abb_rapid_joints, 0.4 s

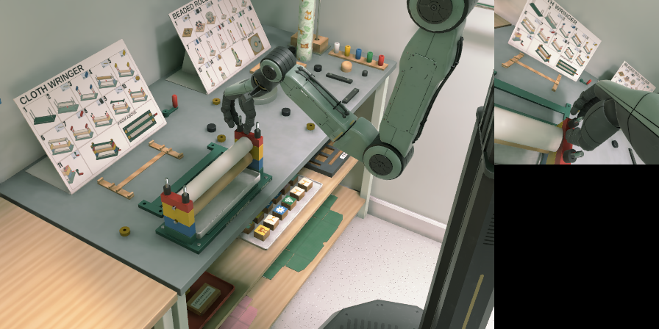R joints 19 2 121 -11 -88 13, 529 -172 166, -1 -1 -100, 82 -57 0, 31, tips 20 30 149, 31 81 150, 8 81 150, -13 49 76. Torso joints 731. Base. Camera 206 1189 1119, 17 -77 -62, -98 -22 0
MoveAbsJ [18.7,2.1,121.2,-10.5,-87.8,13.0], vmax, fine, tool0;
g_MoveTo 31.2;
Set_thumb [19.8,30.4,148.7];
Set_index [31.3,80.9,149.8];
Set_middle [8.3,80.5,149.8];
Set_ring [-13.3,48.7,76.1];
Set_torso [731.2];
Set_base [0.0,0.0,0.0];

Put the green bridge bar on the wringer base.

MoveAbsJ [17.7,5.6,123.4,-10.5,-93.3,12.0], vmax, fine, tool0;
g_MoveTo 44.8;
Set_thumb [19.5,23.7,148.7];
Set_index [31.1,87.9,149.8];
Set_middle [8.3,88.5,149.8];
Set_ring [-13.3,48.0,79.0];
Set_base [0.1,0.0,0.0];
